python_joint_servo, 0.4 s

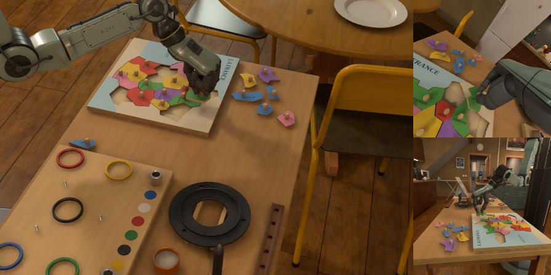R joints -31 16 87 -28 -77 48, 632 234 75, 3 -1 -100, 96 -29 3, 0, tips 19 42 148, 22 68 150, 8 53 77, -14 50 69. Torso joints 682. Base. Camera 690 -954 1019, -2 73 -68, 100 7 4
arm.servo_j([-0.541, 0.285, 1.524, -0.496, -1.338, 0.833])
arm.gripper.move(0.000)
arm.move_thumb(0.019, 0.042, 0.148)
arm.move_index(0.022, 0.068, 0.150)
arm.move_middle(0.008, 0.053, 0.077)
arm.move_ring(-0.014, 0.050, 0.069)
torso.move(0.682)
base.move(0.000, 0.000, 0.000)

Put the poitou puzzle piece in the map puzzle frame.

arm.servo_j([-0.809, 0.383, 1.374, -0.667, -1.625, 1.343])
arm.move_thumb(0.020, 0.050, 0.145)
arm.move_index(0.023, 0.060, 0.147)
arm.move_middle(0.008, 0.054, 0.076)
arm.move_ring(-0.014, 0.051, 0.067)
